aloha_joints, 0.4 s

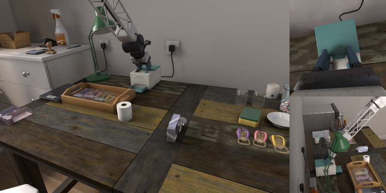R joints -46 22 24 89 -5 8 6, 713 713 118, 43 43 -80, 71 -71 0, 49. Camera 378 -348 427, 27 87 -41, 95 -31 -5
[-0.802, 0.389, 0.413, 1.555, -0.085, 0.137, 0.100, 0.52]

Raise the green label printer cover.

[-0.802, 0.389, 0.414, 1.555, -0.085, 0.137, 0.099, 0.25]
